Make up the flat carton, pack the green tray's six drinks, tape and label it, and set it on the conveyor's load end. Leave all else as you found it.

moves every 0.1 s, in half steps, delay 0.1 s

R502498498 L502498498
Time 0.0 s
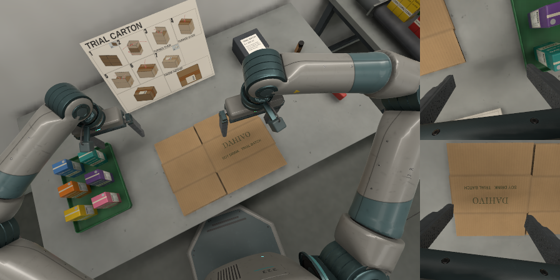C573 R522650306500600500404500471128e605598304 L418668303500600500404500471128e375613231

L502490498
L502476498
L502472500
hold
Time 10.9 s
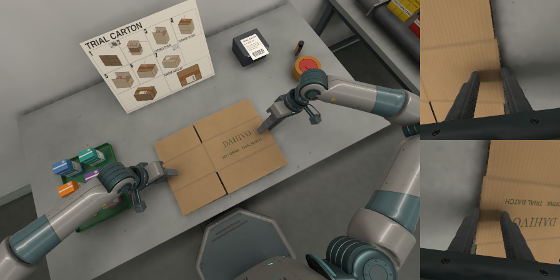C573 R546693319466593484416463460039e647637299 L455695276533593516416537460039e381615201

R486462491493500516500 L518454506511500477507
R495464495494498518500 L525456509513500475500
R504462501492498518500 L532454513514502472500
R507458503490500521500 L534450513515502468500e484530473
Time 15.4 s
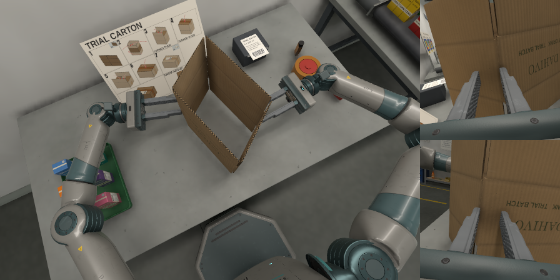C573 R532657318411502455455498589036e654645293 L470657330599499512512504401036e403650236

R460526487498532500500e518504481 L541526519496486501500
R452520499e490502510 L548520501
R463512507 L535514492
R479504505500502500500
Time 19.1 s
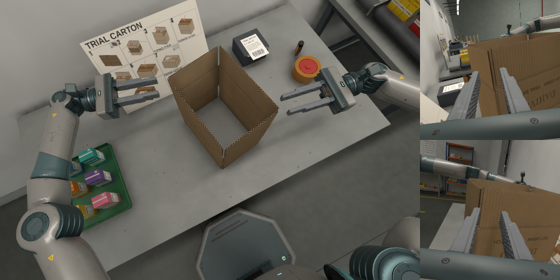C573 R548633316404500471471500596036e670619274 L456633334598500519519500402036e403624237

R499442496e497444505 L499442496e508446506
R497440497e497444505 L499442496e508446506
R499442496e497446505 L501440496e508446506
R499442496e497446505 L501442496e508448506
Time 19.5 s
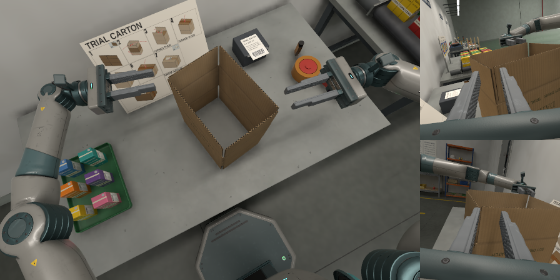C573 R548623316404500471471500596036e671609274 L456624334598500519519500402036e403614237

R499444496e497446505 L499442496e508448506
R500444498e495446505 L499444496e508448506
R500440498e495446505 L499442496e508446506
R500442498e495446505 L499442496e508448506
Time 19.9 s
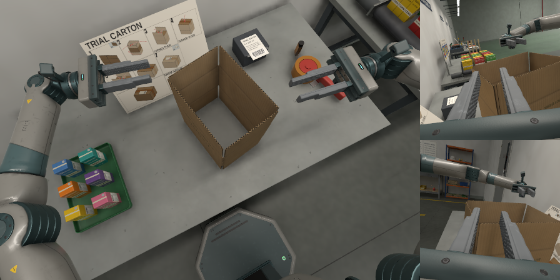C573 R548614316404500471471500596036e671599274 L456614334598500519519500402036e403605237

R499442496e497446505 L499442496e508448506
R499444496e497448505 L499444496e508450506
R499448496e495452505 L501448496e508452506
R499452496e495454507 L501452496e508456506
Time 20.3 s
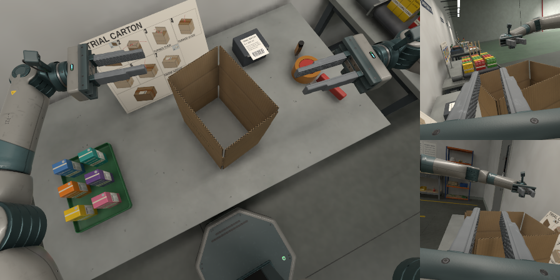C573 R548604316404500471471500596036e671589274 L456604334598500519519500402036e403595237

R499454496e495456507 L499454496e508458508
R497456497e495458507 L499456496e508460508
R497458497e495462507 L499458496e510462506
R499460496e495462507 L501460496e508464506
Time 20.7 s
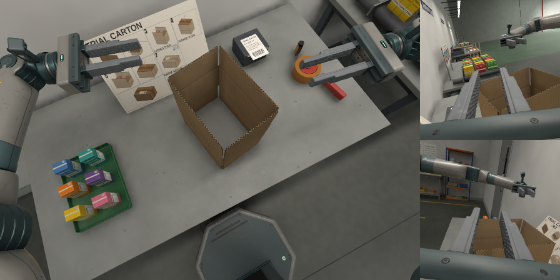C573 R548596316404500471471500596036e671581274 L456596334598500519519500402036e403587237

R500464498e495462507 L501464496e510468506
R500472498e495464507 L499472496e512470506
R499484496e495474507 L499482494
R499492496e494488508
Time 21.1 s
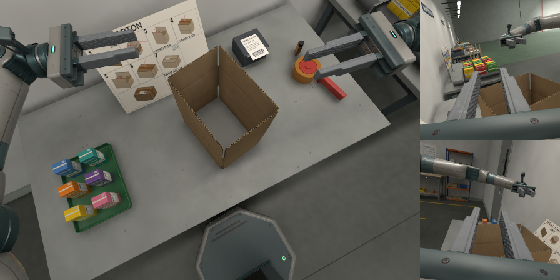C573 R548590316404500471471500596036e670575275 L456590334598501519519500402036e403581237

Re495498505
L499498496
hold
hold
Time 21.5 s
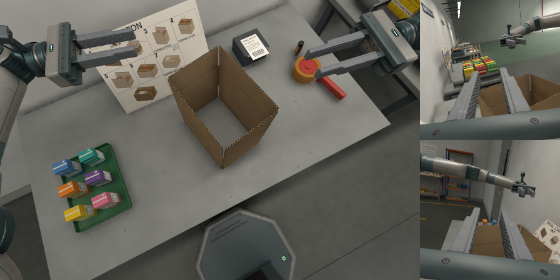C573 R548590316404500471471500596036e670573275 L456590334598500519519500402036e403579237

hold
Le510514506
Le510524506
Le512534506
Le512534506
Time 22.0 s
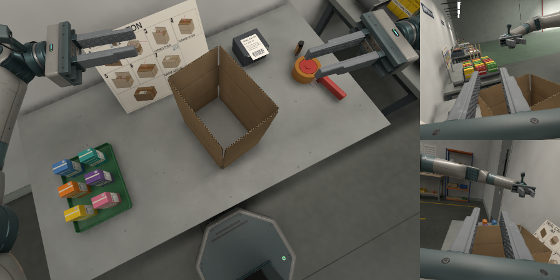C573 R548590316404500471471500596036e670573275 L456590334598501519519500402036e403581237

Le514534507
Le516534507
Le518536508
Le519532510
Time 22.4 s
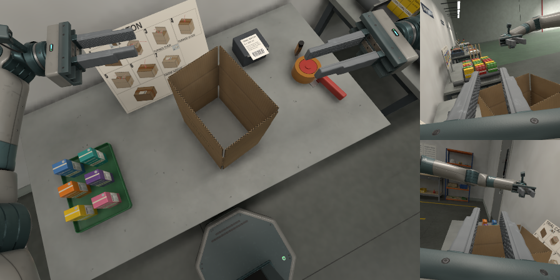C573 R548589316404500471471500596036e670573275 L456590334598501519519500402036e404587236

Le521534510
Le523532511
L501496496e525530513
Le525528513
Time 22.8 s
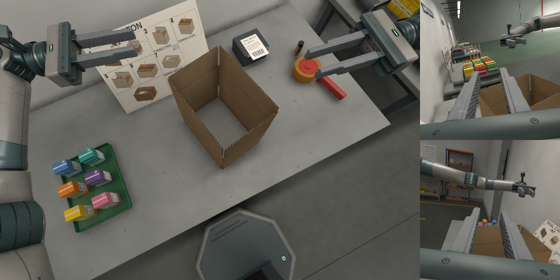C573 R548589316404500471471500596036e670573275 L456590334598501519519500402036e406593237

Le528526514
Le528524514
hold
Le519510510
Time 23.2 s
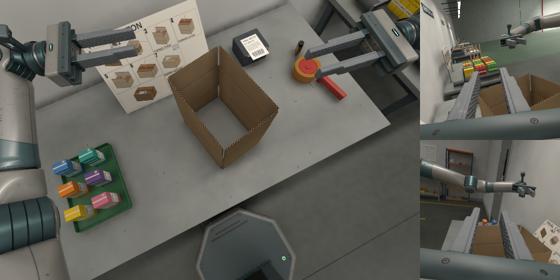C573 R548589316404500471471500596036e670573275 L456589334598501519519500402036e410598238

hold
hold
hold
hold
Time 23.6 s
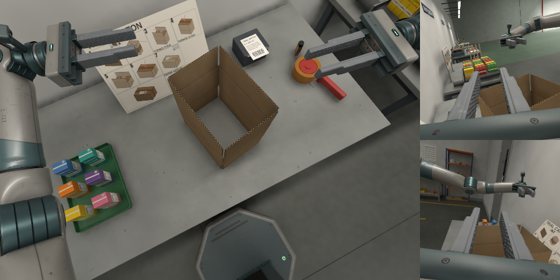C573 R548589316404500471471500596036e670573275 L456589334598501519519500402036e412600239

R474518510508490492497 L549490489487508513497
R450540524518480481493 L601484483472516529500
R430554535523474476500 L638480477462518541500
R427560539524474472497 L644484473461516546495
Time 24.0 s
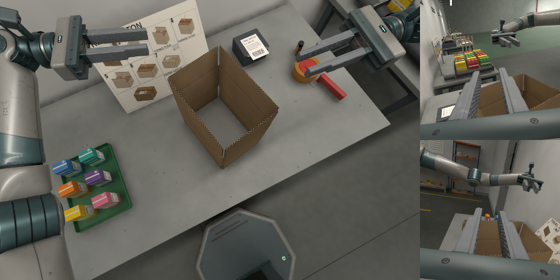C573 R543594318407508464464496593029e666573280 L467588332599512513514492401033e412598240

R426558537526474471500 L640490466462512548500
R426556537526474469497 L634494459464508549497
R426556537526476469500 L627502453467504553500
R427554539526478469496 L618510450469500554497
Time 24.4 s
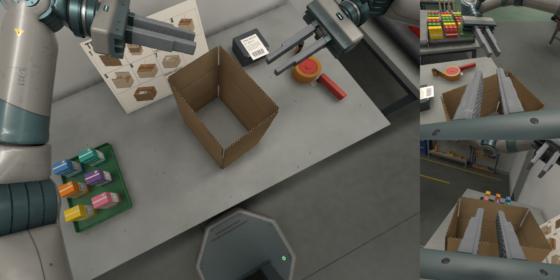C573 R530604326417529452448490585023e650573297 L492587328591541500512472405025e417587246

R430550543527480467500 L611516448474494557500
R430542545527482467497 L602522446478488556497
R430528545529484465500 L596526443482484557500
R430516545529484465497e372452550 L585532442486480556496
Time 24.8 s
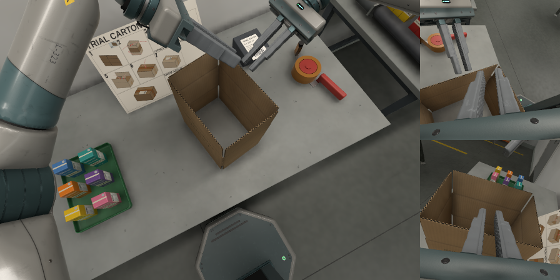C573 R518613334431551448435489575016e630570310 L511590319572569494527463411019e423573252

R432506544529486465500e370444542 L577536441493476557500
R433502546529488465497e364444535 L569540441496474556497
R435498546529488465500e364448525 L558544441502470555500
R435498546531490464500e362448517 L548548440508468552497
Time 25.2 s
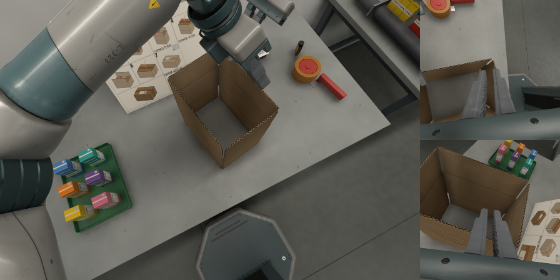C573 R506615343449572453426492567010e608561317 L525597310545589498551472418012e432559255

R437500545531492466500e361452511 L536550441514464550500
R436502543533494466497 L525552441519464547500
R438506541533494466500 L516554443524464544500
R440508541533496466495 L507556443530464540493
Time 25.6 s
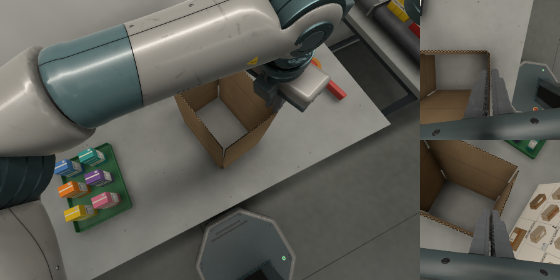C573 R495616351468588466422496562004e585552319 L532607300515598512572498431007e443545257

R441510538533498466500 L495556444535464535500
R444510533532500468500 L486554446538466530500
R460506522524500478500 L485536460527476520500
hold
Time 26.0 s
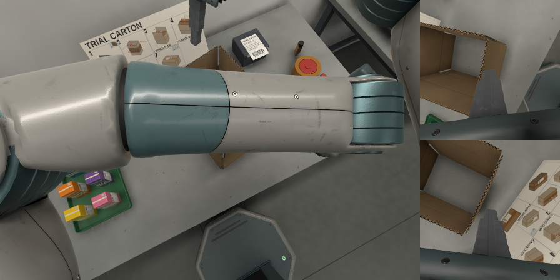C573 R485618358487598483420500560000e563547316 L531617291489594533582527450000e455534257

hold
hold
hold
hold
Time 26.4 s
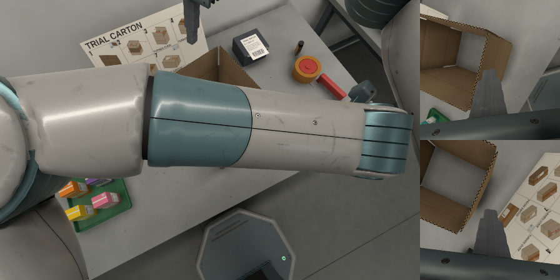C573 R484618359489598486420500560000e558546315 L531618290486592536583531453000e459532257

hold
R498498492 L497498495
R498498492 L497498495
hold
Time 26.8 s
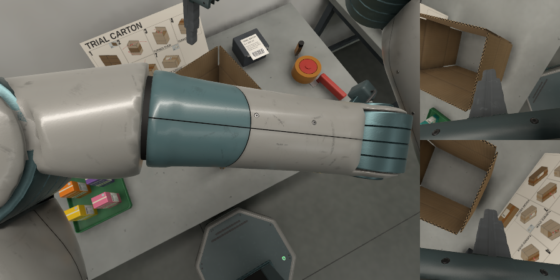C573 R483618359489598486420500560000e558546315 L530618289486592536583531453000e459532257

hold
R503524493500502500500 L498524498
R506552492 L496552501
R508572492 L496574501502502500500
R510572491500502498500 L493574506
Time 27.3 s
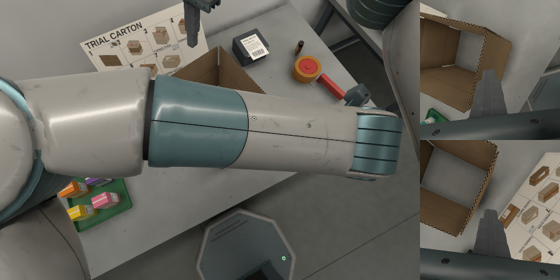C573 R484622358489598486421500561000e559548316 L530622290486592535583531453000e459535258

R514550482 L488550511
R520524471e526500504 L482522521
R522502462 L475502526
R525494457 L472496531e476500495
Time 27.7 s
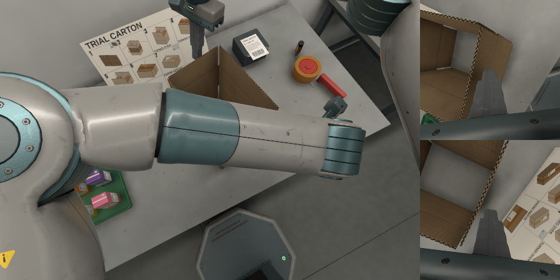C573 R486632356490599486421501561000e563552317 L528632292486592536583531453000e458541260

R530498452 L470500538
R534504451 L466506547
R535518449 L462518550
R535528449498502500500 L460528550502502502500
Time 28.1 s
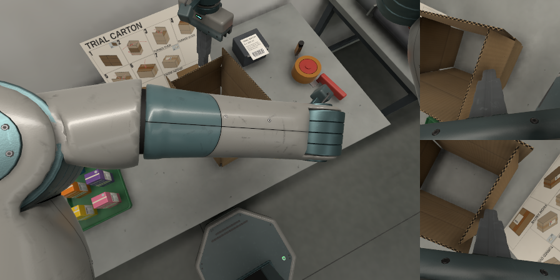C573 R491632349490599487421500562000e572548318 L524632298487592536583530452000e454541259

R532536452498512500500 L463542545502514502500
R527542457498522498500 L468550538502528502500
R521548465498528498500e519508502 L476554528502540500500
R518550471498526498540 L480552519502544500500
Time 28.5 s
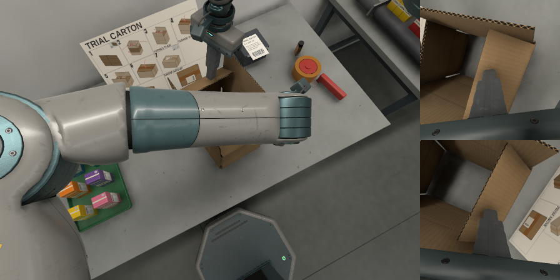C573 R496638342488599488425499567000e580548318 L518639306489592537579531446000e449547259

R521538468498518498540 L486538511502546502500
R527524465498510498540 L491526506500544502500
R530508462500504498540 L497510505500532502500
R534502459500502500540 L498502500
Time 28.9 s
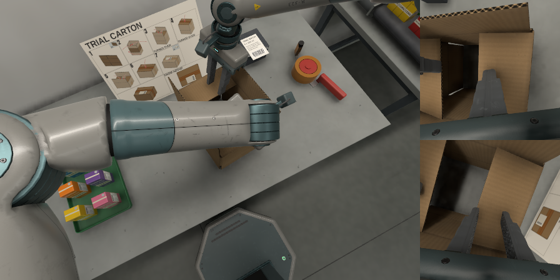C573 R500645337487599489434500575040e585548318 L516646309499592539562531428000e442552258

R533500456500500500540
R536506453498500498540
R532512460498500498520
R529518465 L498494498502502498510
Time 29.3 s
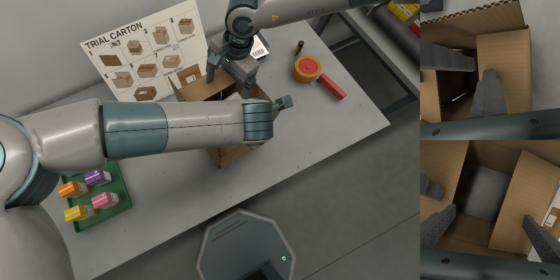C573 R506645330486599490435499576121e592546317 L516646309501592539556531423000e440552257

R519518475 L493460497502512489507e459482481
R511514485 L488420492504524481500e421468461
L482390492504532472505e395466444
L477386489505536468500e384478434
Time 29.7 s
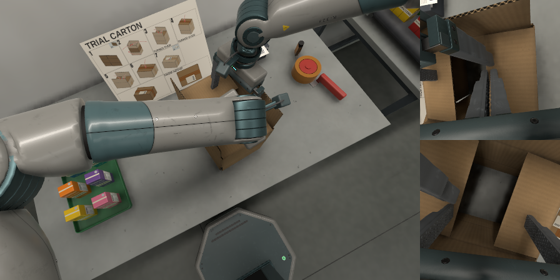C573 R510647326486598489435499576128e595546317 L515640309509592539553529420004e434549255

L473400488503538467500e382502431
L467416489502540465500
R501506496 L467440489502538463500
L467458489501536461500
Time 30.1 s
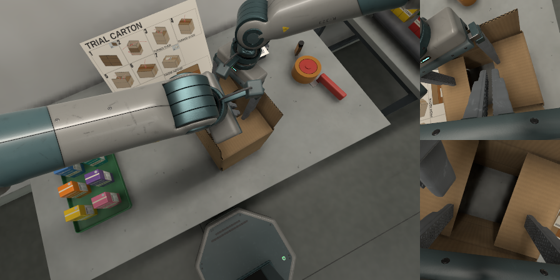C573 R510647326486599489435499576128e596546317 L510623307534587536538522410008e414547243

L471476488499534459500
L471486490498534457500
L471492490496530456500
L471494490496526454500
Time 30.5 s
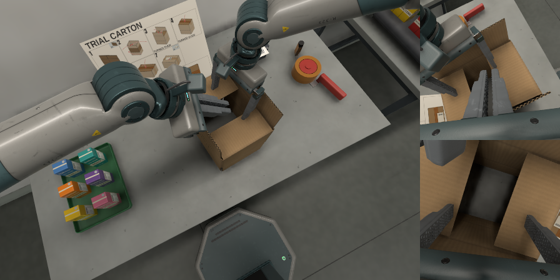C573 R510647326486599489435499576128e596546317 L505617306561575526523514404008e400563233

L469494489497520451500
L469494489497514449500
L466494487499506449500
L466496487498500447500
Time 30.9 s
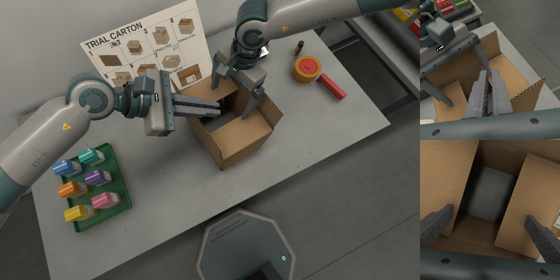C573 R510647326486599489435499576128e596546317 L499616304582555515513507401008e394585226

L469502489500494447500
L469510489501490449500
L469514489503486450500
L471516488506484454500
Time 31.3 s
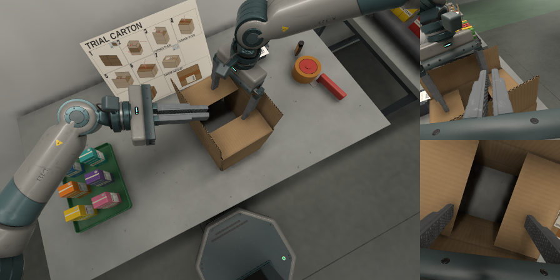C573 R510647326487599489435499576128e596546317 L493616303595527517517502401008e392606215

L482522492504488464500
L496526499503494479500
L514520509502498491500
L531512518
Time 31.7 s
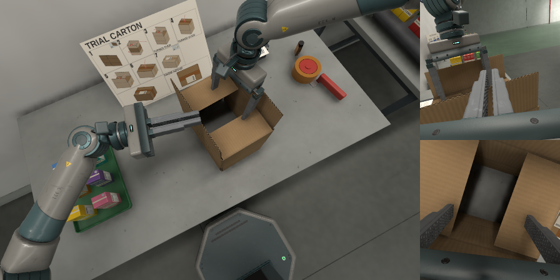C573 R510647326487599489435499576128e596547317 L489620302597505524524500403008e395622206

L546508531e528502541
L560512540
L570526547499500504500
L576540552
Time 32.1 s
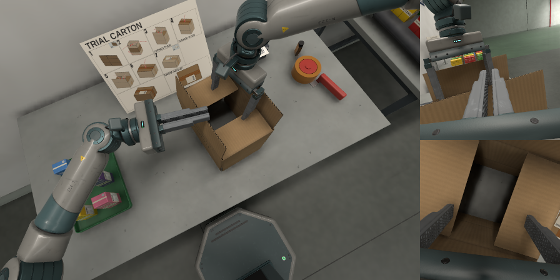C573 R510647326487599489435499576128e596547317 L496622306597503524524501403008e399624211

L571552549498498509500
L561560541497498513500
L544564529496498517500
L529566520496498517500
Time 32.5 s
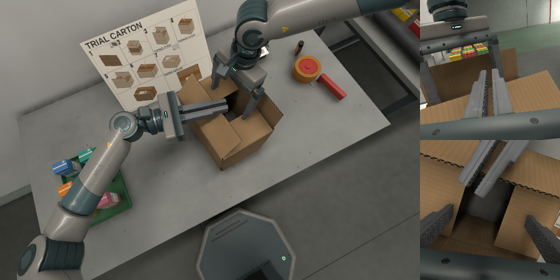C573 R510647326487599489435499576128e595547317 L508630315597507524524500403008e408626221

L514566509
L500558502
L481530488
L463500474
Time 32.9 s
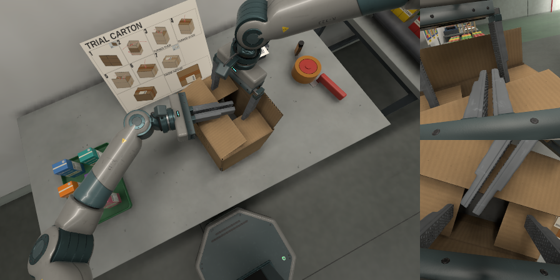C573 R510647326486598489435499576128e595547317 L512640318596514524525500403008e412627223

L448482463502500500500
L443484458501502496500
L448496461502502491500
L456508467503500487500
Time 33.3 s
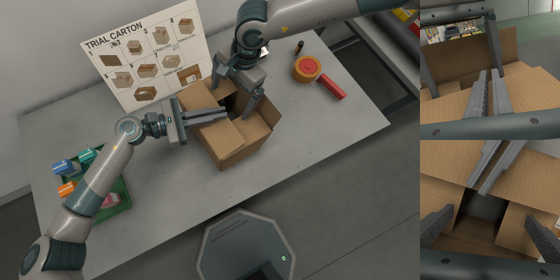C573 R510647326487598489435500576128e596547317 L505639313596513525525501403008e407627218

L472524478503500485500
L487536487503500485500e523540482
L497540495
L502534498
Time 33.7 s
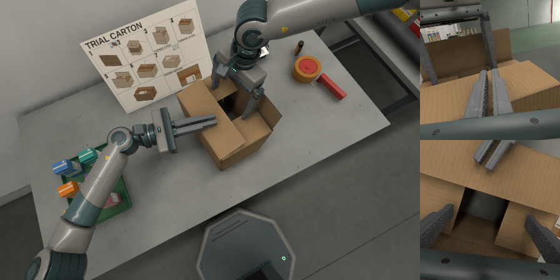C573 R510647326487599489435500576128e595547317 L499642309597504525525500403008e407634211

L502524498
hold
hold
hold
